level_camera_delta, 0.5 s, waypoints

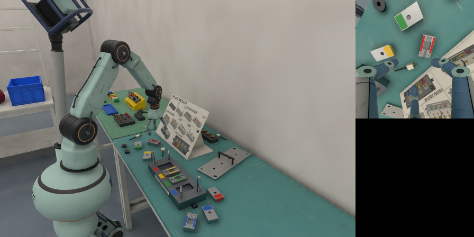R -145 642 1321, 0 100 0, 74 0 67, 79, tips 0 -47 147, 41 24 147, -41 24 146. Base. Camera 765, -1 39 92, 100 2 0

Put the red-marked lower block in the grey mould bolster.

R481559562501461500499t500500500i500500500m500499500 B500500500
